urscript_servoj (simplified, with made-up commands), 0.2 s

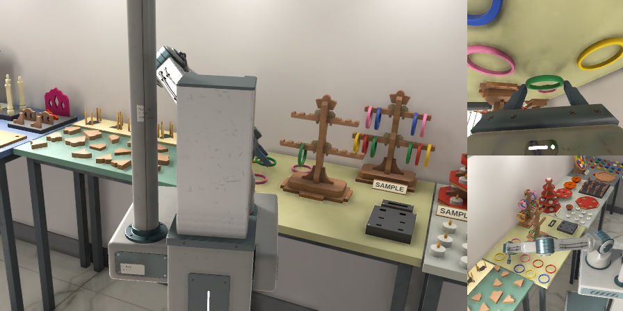R joints -36 71 -50 87 7 35 89, 657 -95 46, 11 -66 -74, 99 15 1, 75. Torso joints 512. Base. Camera -1018 -86 692, 93 6 -36, 8 -100 4
servoj([-0.6309, 1.2349, -0.8713, 1.5194, 0.1214, 0.6138, 1.5555])
rq_move(80)
set_torso([0.512])
set_base([0.000, 0.000, 0.0000])

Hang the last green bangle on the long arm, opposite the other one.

servoj([-0.5925, 1.0812, -0.8014, 1.6164, 0.1577, 0.5944, 1.4805])
rq_move(89)
set_base([0.000, 0.000, -0.0004])
